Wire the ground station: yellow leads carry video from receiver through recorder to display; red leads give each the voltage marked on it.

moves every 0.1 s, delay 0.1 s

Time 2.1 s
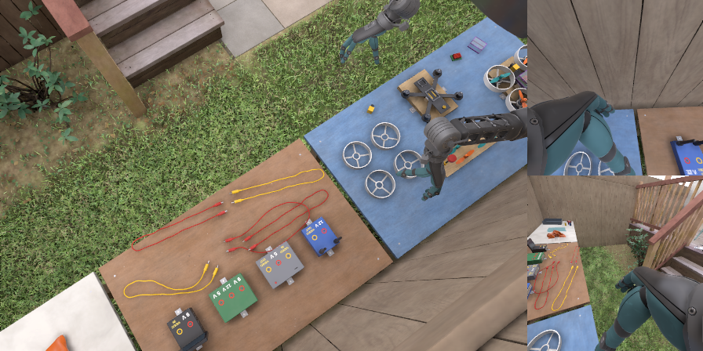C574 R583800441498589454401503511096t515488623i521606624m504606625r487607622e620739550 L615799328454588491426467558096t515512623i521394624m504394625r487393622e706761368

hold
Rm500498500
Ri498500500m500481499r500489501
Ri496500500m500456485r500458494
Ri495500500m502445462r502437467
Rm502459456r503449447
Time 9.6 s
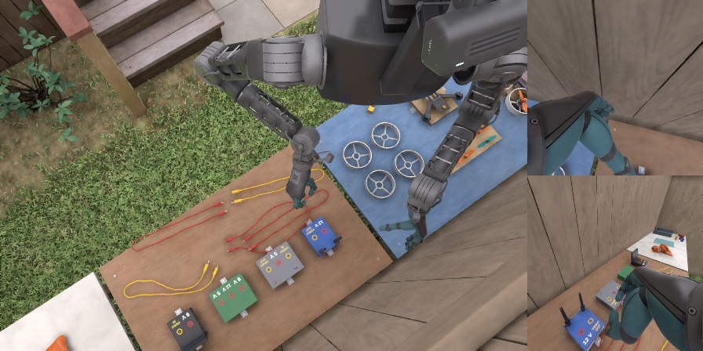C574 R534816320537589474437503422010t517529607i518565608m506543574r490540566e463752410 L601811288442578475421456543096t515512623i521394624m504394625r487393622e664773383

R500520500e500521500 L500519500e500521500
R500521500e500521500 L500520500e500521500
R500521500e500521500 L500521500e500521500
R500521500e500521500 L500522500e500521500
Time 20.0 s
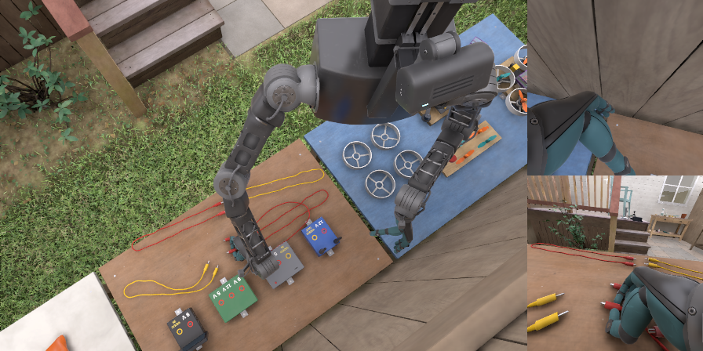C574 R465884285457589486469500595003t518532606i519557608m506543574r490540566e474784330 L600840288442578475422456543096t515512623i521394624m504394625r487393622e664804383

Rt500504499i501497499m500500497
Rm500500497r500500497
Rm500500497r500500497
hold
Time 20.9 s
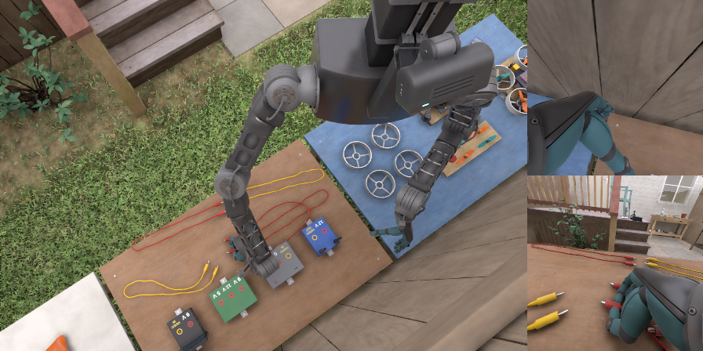C574 R466884285457589486469500595001t519534605i519557607m506543567r490540559e474784330 L601840288442578475421456543096t515512623i521394624m504394625r487393622e664804383

R500494501t501518489i503482488
R499488500t503523485i505479484r500501499
R499483498499501501500t502520488i504482488m500501498r500501498
R496480497495502501500t501516492i503485491m500500497
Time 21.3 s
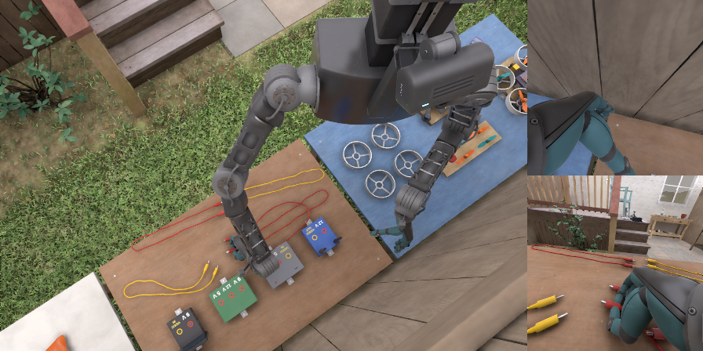C574 R466882285457589486469500595000t518535605i519556607m506544565r490542558e472783331 L601840288442578475421456543096t515512623i521394624m504394625r487393622e665804383

R495480496491503501500t501513494i503487493m500500497r500501498e477486506
R491479495486505502500t501513493m500500499
R490480492481507502500
R488480490477509501500
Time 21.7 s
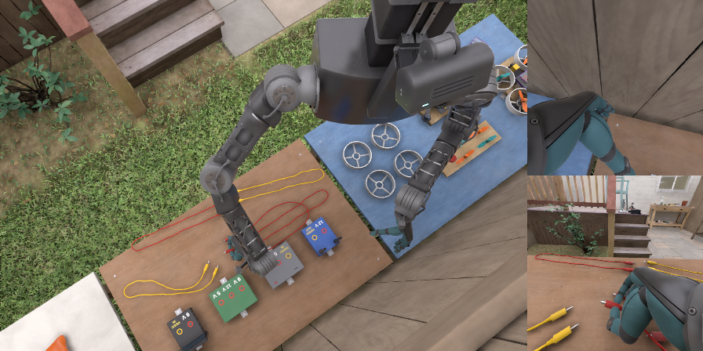C574 R463873283454586477474512596000t518535606i519556608m506545562r490543556e463778334 L601840288442578475422456543096t515512623i521394624m504394625r487393622e665805383

R488482489474510500500
R488484487473511499500
R488486486473512498500
R489487486474512496500
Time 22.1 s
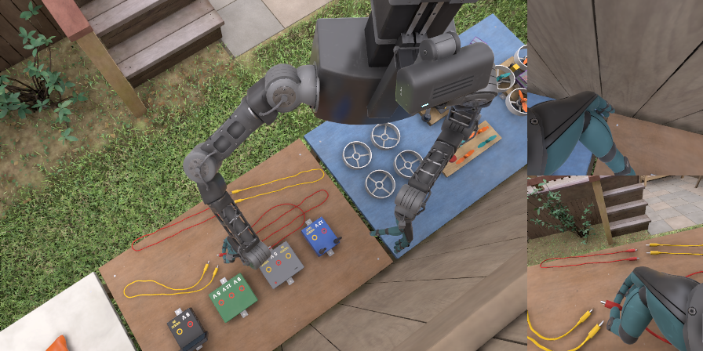C574 R458865278449573455487546588000t518535606i519556608m506545563r490543556e453772341 L601840288442578475422456543096t515512623i521394624m504394625r487393622e665805383

R490488486474512495500
R491490486474513493500
R492492485475513491500
R492493485476513490500t502515492i503486491
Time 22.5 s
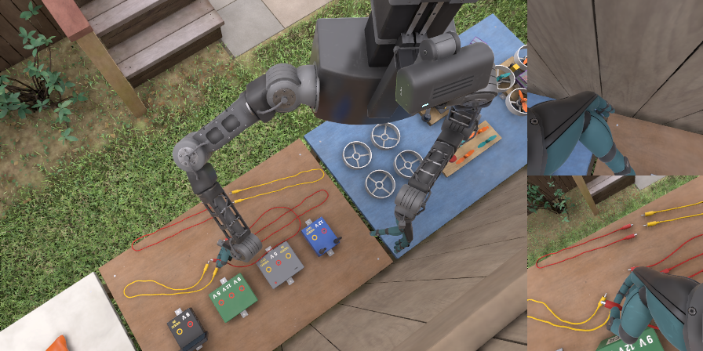C574 R453859271443556440506576565000t518535606i519556608m506545563r490543556e446767348 L601840288442578475422456543096t515512623i521394624m504394625r487393622e665805383

R493493486476513489500t502513493i503487492
R495494486476512487500
R495494486477512486500t502515492i503486491
R495495486478512484500
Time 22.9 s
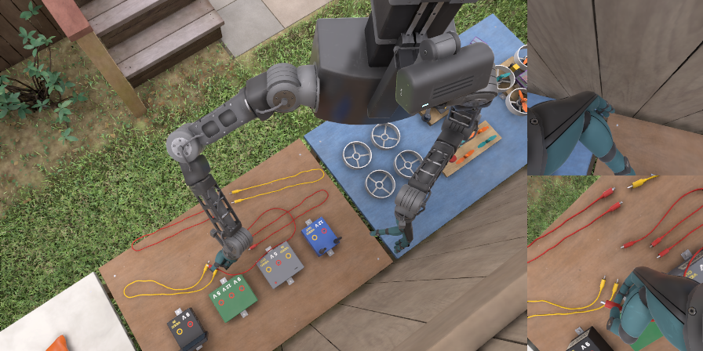C574 R450855265439543434529590531000t518535606i519556608m506545563r490543556e442764354 L601840288442578475422456543096t515512623i521394624m504394625r487393622e665805383

R496496487478512483500
R497497488479511482500
R498497488480510480500t502518490i503483489
R499497487481510479500t502517490
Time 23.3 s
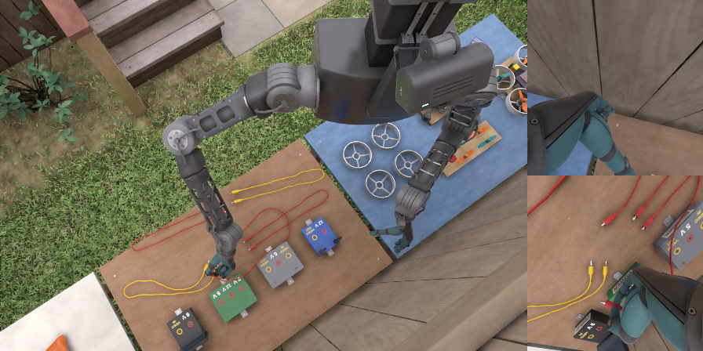C574 R448853259436536432553585495000t518535606i519556608m506545563r490543556e440763359 L601840288442578475422456543096t515512623i521394624m504394625r487393622e664805383

R499498487481509478500t502515492i503486491
R502499488482508477500t502513493i502487492
R503500489483507476500t502516490i503484489
R503501488484506475500t502516491i503485490
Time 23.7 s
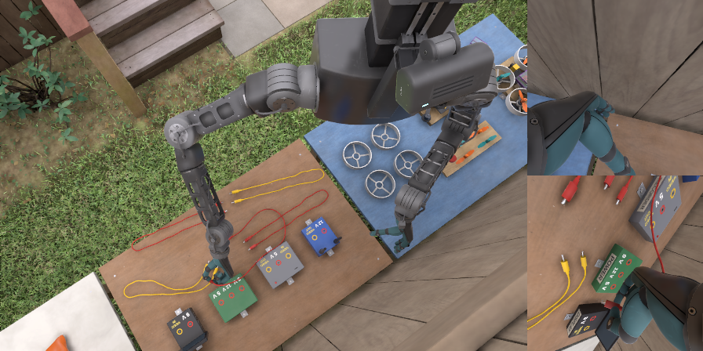C574 R448852254439537430574559467000t518535606i519556608m506545563r490543556e441767365 L601840288442578475422456543096t515512623i521394624m504394625r487393622e664805383

R503503488485505475500i503484490
R504504487486504474500t503519488i504482487
R506506485487502475500t503521486i504479485
R508508480490501480500t502519489i504482488m500501499r500500499
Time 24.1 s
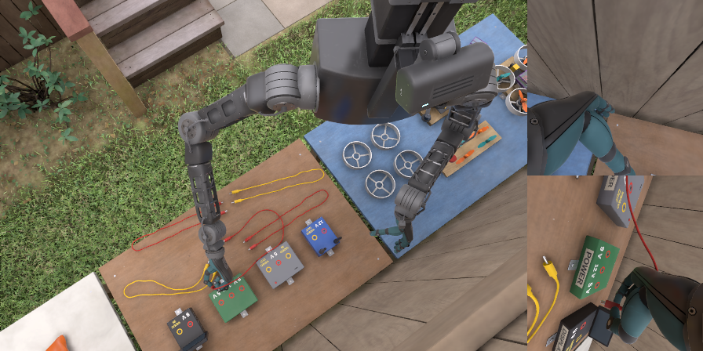C574 R450854248448543426585519452000t518535606i519556608m506545563r490543556e449780372 L601840288442578475421456543096t515512623i521394624m504394625r487393622e664805383

R510509476493500486500t501514492i503485491
R509509476496500493500i503486491
R507509480
R505506485
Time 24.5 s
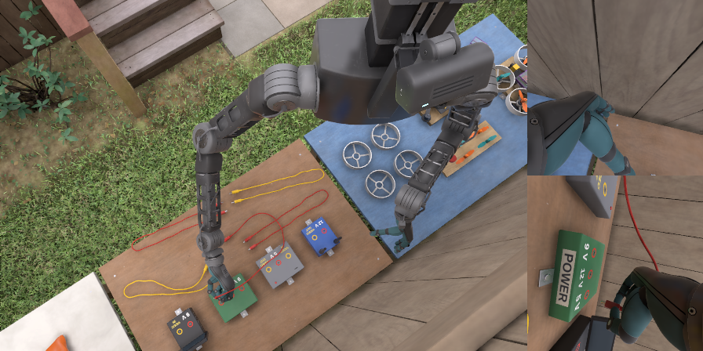C574 R454858239458545421587495450000t518535606i519556608m506546562r490543555e458789365 L601840288442578475421456543096t515512623i521394624m504394625r487393622e664805383

R504504490
R502503494
R501502497
R501501498
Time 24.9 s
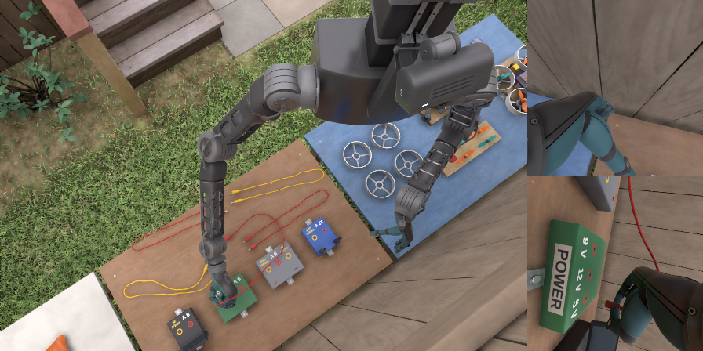C574 R456860235457545421587495450001t518535606i519556608m506546562r490543555e461790359 L601840288442578475421456543096t515512623i521394624m504394625r487393622e664805383

hold
hold
hold
hold
R499502500499500501500
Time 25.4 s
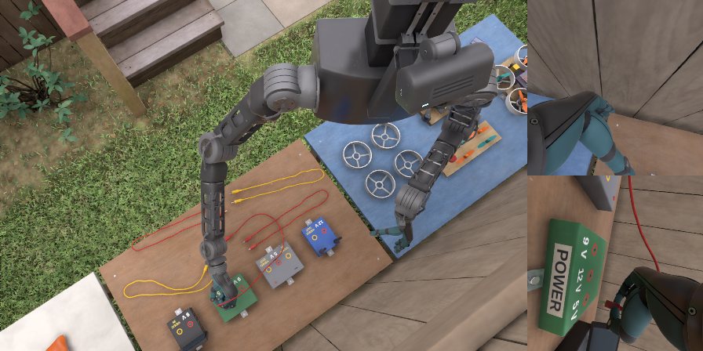C574 R456860234457545421587495450001t518535606i519556608m506546562r490543555e462790359 L601840288442578475421456543096t515512623i521394624m504394625r487393622e664805383

R499505501498500501500
R500508502498500502500
R500508503497500502500
R499507503497500503500
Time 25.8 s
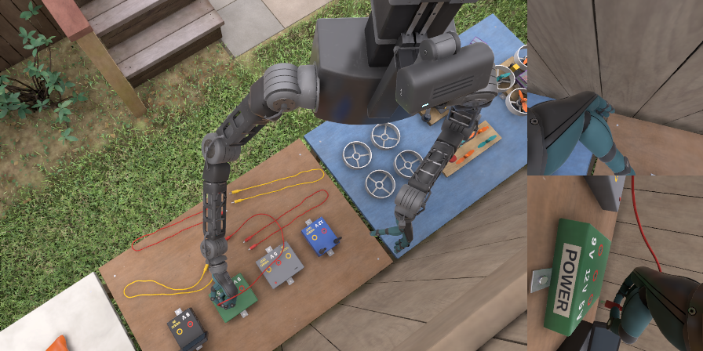C574 R456862235456542420587495450001t518535606i519556608m506546562r490543555e464792359 L601840288442578475421456543096t515512623i521394624m504394625r487393622e664805383

R500507503497500503500
R500505502
R500504501499500501500
hold
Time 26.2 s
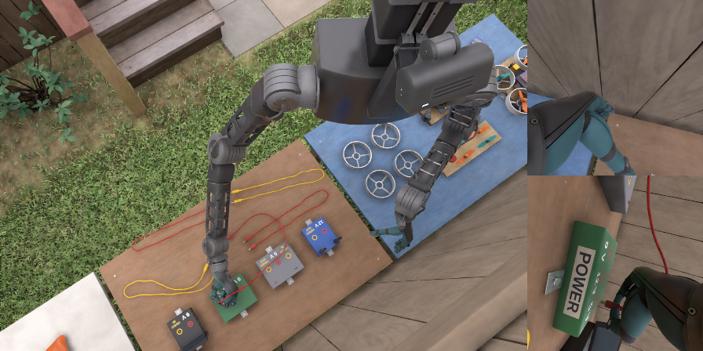C574 R456865236455537419587496451001t518535606i519556608m506546562r490543555e468795359 L601840288442578475421456543096t515512623i521394624m504394625r487393622e664805383

hold
hold
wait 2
R500501500499500500500
hold
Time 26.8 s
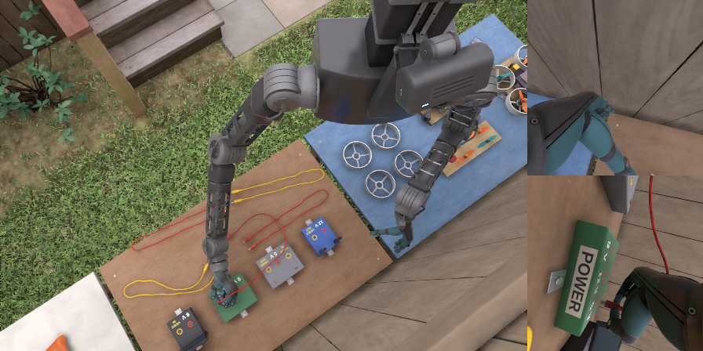C574 R455865236455537419587497451001t518535606i519556608m506546562r490543555e468795359 L601840288442578475421456543096t515512623i521394624m504394625r487393622e664805383

R501502501
R501502500
R500504500
R500504500
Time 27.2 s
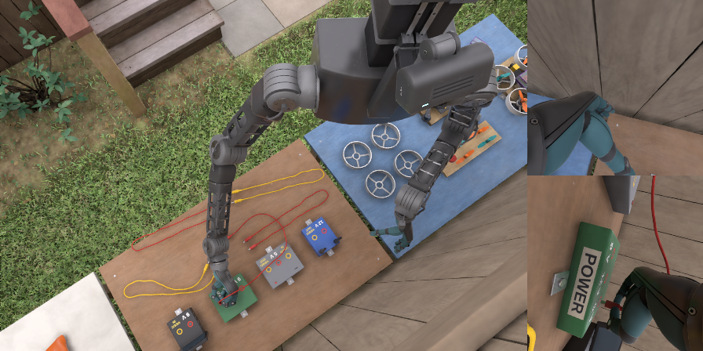C574 R456866236455536418587496451001t518535606i519556608m506546562r490543555e469795358 L601840288442578475421456543096t515512623i521394624m504394625r487393622e664805383

R500503500
R500502500m500499501r500500501
R500502500
Rt502516491i503484490
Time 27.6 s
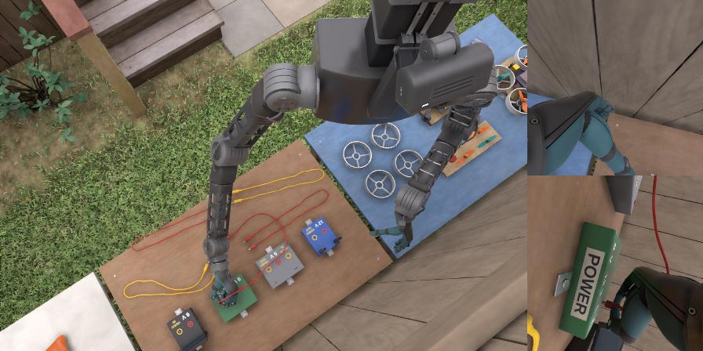C574 R455867236455536418587496451000t518535606i519556608m506545562r490543555e470796358 L601840288442578475421456543096t515512623i521394624m504394625r487393622e664805383

Rt502519489i504482488
Rt503521486i505480485
Rt503524484i505477483
Rt504526481i506475480
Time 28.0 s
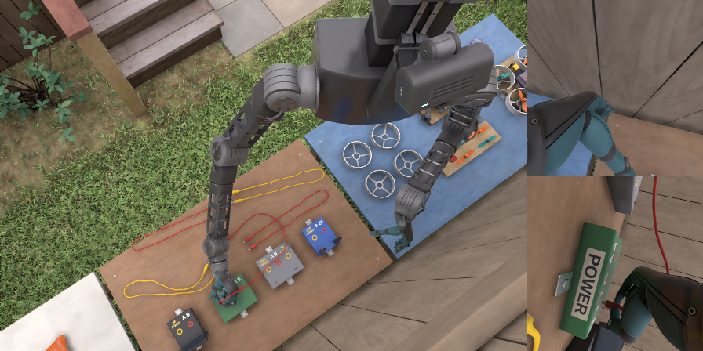C574 R455867236455536418587496451000t518535606i519556608m506545563r490543556e470796357 L601840288442578475421456543096t515512623i521394624m504394625r487393622e664805383

Rt505528479i507474478
hold
hold
R501504501
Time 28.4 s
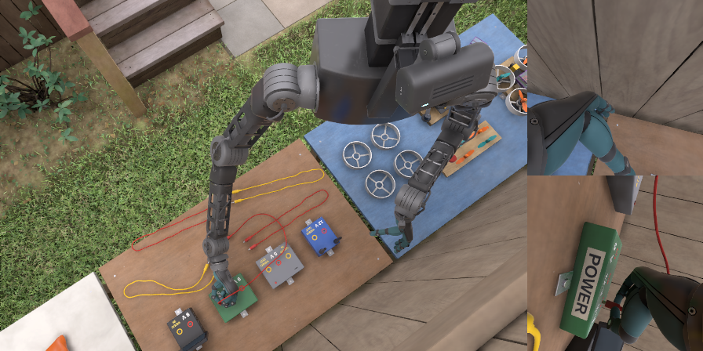C574 R455867236455536418587496451000t518536606i518556608m506545563r490543556e470796357 L601840288442578475422456543096t515512623i521394624m504394625r487393622e664805383

R501506503
R501507503
R501509504
R501510505
